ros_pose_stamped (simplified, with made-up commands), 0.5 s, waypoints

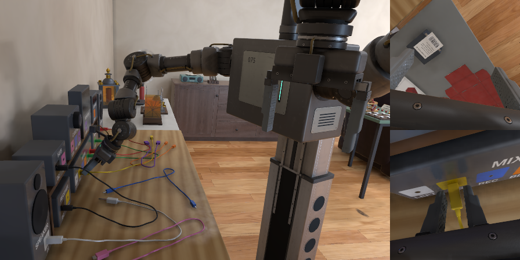R 599 -375 51, 63 -23 -74, -36 -93 -1, 25. L 413 398 414, 0 0 -100, -34 94 0, 110. Base. Camera 767 669 534, -49 -82 -29, -87 50 6
right_pose: {position: {x: 0.5990, y: -0.3746, z: 0.0506}, orientation: {x: 0.918, y: -0.170, z: 0.353, w: 0.062}}
right_gripper: {position: 0.0247}
left_pose: {position: {x: 0.4126, y: 0.3976, z: 0.4140}, orientation: {x: 0.175, y: -0.985, z: 0.000, w: 0.002}}
left_gripper: {position: 0.1100}
base: {forward: 0.0000, left: 0.0000, turn_left: 0.000}

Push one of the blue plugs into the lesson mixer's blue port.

right_pose: {position: {x: 0.5475, y: -0.3415, z: 0.0996}, orientation: {x: 0.926, y: -0.123, z: 0.355, w: 0.048}}
left_pose: {position: {x: 0.4135, y: 0.3973, z: 0.4138}, orientation: {x: 0.175, y: -0.985, z: 0.000, w: 0.002}}
base: {forward: -0.0002, left: 0.0000, turn_left: 0.000}
